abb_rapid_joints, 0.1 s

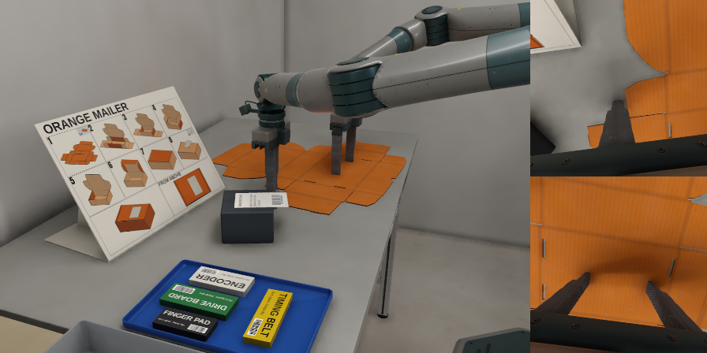R joints 87 13 -109 79 91 -70 63, 651 -25 795, 0 0 -100, 6 -100 0, 110. L joints 76 25 -88 61 81 -81 40, 750 222 796, 0 0 -100, 6 -100 0, 0. Torso joints 692. Base. Camera 151 1242 1292, 48 -79 -37, -86 -52 -1
T_ROB_R: MoveAbsJ [86.8,12.6,-109.4,79.2,90.5,-69.6,63.5], vmax, fine, tool0;
T_ROB_R: g_MoveTo 109.8;
T_ROB_L: MoveAbsJ [76.4,25.3,-87.5,61.4,80.5,-81.1,39.9], vmax, fine, tool0;
T_ROB_L: g_MoveTo 0.0;
Set_torso [692.4];
Set_base [0.0,0.0,0.0];

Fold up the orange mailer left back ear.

T_ROB_R: MoveAbsJ [85.8,12.3,-109.7,78.2,90.1,-69.1,63.0], vmax, fine, tool0;
T_ROB_R: g_MoveTo 110.0;
T_ROB_L: MoveAbsJ [76.0,24.6,-87.6,60.3,80.3,-80.7,39.5], vmax, fine, tool0;
